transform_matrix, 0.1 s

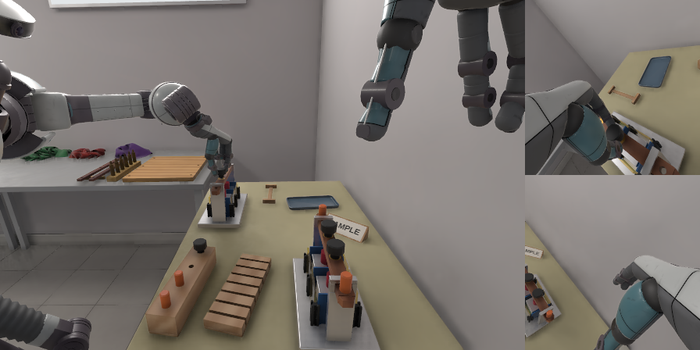R 680 -612 430, 0 0 -100, 100 0 0, 119, tips 21 -14 152, 30 130 154, 6 130 155. L 643 109 176, 0 0 -100, -84 -55 0, 14, tips 21 -34 153, 23 -82 155, 8 -54 85. Base. Camera 446 -784 461, 35 88 -32, 93 -37 -2
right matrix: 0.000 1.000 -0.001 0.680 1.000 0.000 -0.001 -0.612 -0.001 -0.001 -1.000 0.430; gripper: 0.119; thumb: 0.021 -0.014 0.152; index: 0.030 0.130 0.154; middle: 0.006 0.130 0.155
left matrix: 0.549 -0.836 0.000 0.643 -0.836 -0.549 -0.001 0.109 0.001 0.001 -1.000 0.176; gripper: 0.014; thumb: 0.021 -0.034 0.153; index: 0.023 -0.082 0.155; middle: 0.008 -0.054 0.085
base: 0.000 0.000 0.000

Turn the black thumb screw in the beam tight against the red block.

right matrix: 0.000 1.000 -0.001 0.679 1.000 0.000 -0.001 -0.612 -0.001 -0.001 -1.000 0.430
left matrix: 0.371 -0.929 -0.001 0.644 -0.929 -0.371 -0.001 0.109 0.001 0.001 -1.000 0.177; gripper: 0.000; thumb: 0.023 -0.046 0.150; index: 0.025 -0.071 0.152; middle: 0.008 -0.054 0.082
